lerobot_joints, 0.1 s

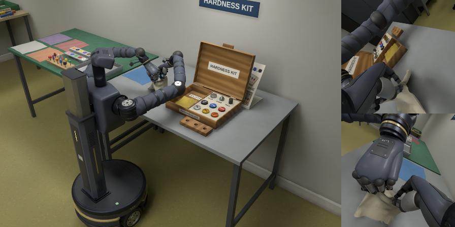R joints 98 19 -78 66 123 -83 -34, 550 -5 95, -21 1 -98, 3 100 0, 0, tips 16 36 125, 17 51 125, 6 45 63, -10 43 56, -22 42 51. L joints 108 33 -87 104 111 -60 -25, 477 -3 96, 21 -1 -98, 4 100 0, 0, tips 15 -39 123, 17 -54 124, 7 -45 63, -11 -43 56, -22 -41 51. Torso joints 448. Base. Camera -859 -1468 1123, 60 59 -55, 69 -72 -1
{"right_j1.pos": 98.0, "right_j2.pos": 19.4, "right_j3.pos": -78.5, "right_j4.pos": 65.5, "right_j5.pos": 123.0, "right_j6.pos": -83.3, "right_j7.pos": -34.2, "right_grip.pos": 0, "right_thumb_x.pos": 16.1, "right_thumb_y.pos": 36.3, "right_thumb_z.pos": 125.0, "right_index_x.pos": 16.6, "right_index_y.pos": 50.9, "right_index_z.pos": 125.5, "right_middle_x.pos": 6.3, "right_middle_y.pos": 45.1, "right_middle_z.pos": 62.9, "right_ring_x.pos": -10.1, "right_ring_y.pos": 43.3, "right_ring_z.pos": 55.8, "right_little_x.pos": -21.7, "right_little_y.pos": 41.5, "right_little_z.pos": 51.1, "left_j1.pos": 107.7, "left_j2.pos": 33.1, "left_j3.pos": -86.9, "left_j4.pos": 103.6, "left_j5.pos": 110.8, "left_j6.pos": -59.9, "left_j7.pos": -24.5, "left_grip.pos": 0, "left_thumb_x.pos": 14.7, "left_thumb_y.pos": -39.3, "left_thumb_z.pos": 123.1, "left_index_x.pos": 16.6, "left_index_y.pos": -54.2, "left_index_z.pos": 124.0, "left_middle_x.pos": 6.7, "left_middle_y.pos": -44.8, "left_middle_z.pos": 62.9, "left_ring_x.pos": -10.5, "left_ring_y.pos": -42.7, "left_ring_z.pos": 55.8, "left_little_x.pos": -21.9, "left_little_y.pos": -41.4, "left_little_z.pos": 51.0, "t1.pos": 447.9, "forward.pos": 0.0, "left.pos": 0.0, "turn_left.pos": 0.0}

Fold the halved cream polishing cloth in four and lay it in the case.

{"right_j1.pos": 100.2, "right_j2.pos": 18.3, "right_j3.pos": -77.5, "right_j4.pos": 63.0, "right_j5.pos": 123.9, "right_j6.pos": -85.7, "right_j7.pos": -33.7, "right_grip.pos": 0, "right_thumb_x.pos": 18.0, "right_thumb_y.pos": 60.9, "right_thumb_z.pos": 115.0, "right_index_x.pos": 21.5, "right_index_y.pos": 27.8, "right_index_z.pos": 114.7, "right_middle_x.pos": 6.3, "right_middle_y.pos": 45.2, "right_middle_z.pos": 63.0, "right_ring_x.pos": -10.3, "right_ring_y.pos": 43.6, "right_ring_z.pos": 55.6, "right_little_x.pos": -21.2, "right_little_y.pos": 41.1, "right_little_z.pos": 51.5, "left_j1.pos": 109.6, "left_j2.pos": 32.4, "left_j3.pos": -85.2, "left_j4.pos": 101.6, "left_j5.pos": 112.6, "left_j6.pos": -62.5, "left_j7.pos": -24.2, "left_grip.pos": 0, "left_thumb_x.pos": 17.7, "left_thumb_y.pos": -57.2, "left_thumb_z.pos": 115.9, "left_index_x.pos": 19.1, "left_index_y.pos": -38.8, "left_index_z.pos": 117.7, "left_middle_x.pos": 6.6, "left_middle_y.pos": -44.9, "left_middle_z.pos": 62.9, "left_ring_x.pos": -10.7, "left_ring_y.pos": -42.9, "left_ring_z.pos": 55.4, "left_little_x.pos": -21.5, "left_little_y.pos": -41.3, "left_little_z.pos": 51.1, "t1.pos": 446.7, "forward.pos": 0.0, "left.pos": 0.0, "turn_left.pos": 0.0}
